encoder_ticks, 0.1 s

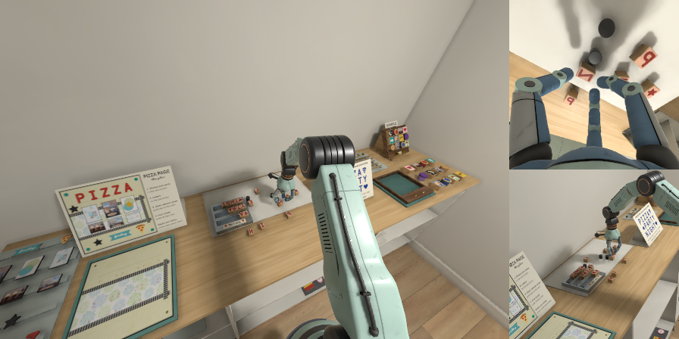R joints 19 49 78 3 48 65, 562 -200 58, 0 1 -100, 8 -100 -1, 30, tips 0 -43 146, 12 7 146, -11 7 146. Torso joints 311. Base. Camera 49 177 736, 73 -30 -62, -38 -93 0
2268,2605,2935,2078,2599,2782,30,0,-43,146,12,7,146,-11,7,146,311,0,0,2048

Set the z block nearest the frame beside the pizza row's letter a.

2269,2606,2934,2077,2599,2783,31,0,-42,146,12,7,146,-11,7,146,311,0,0,2048
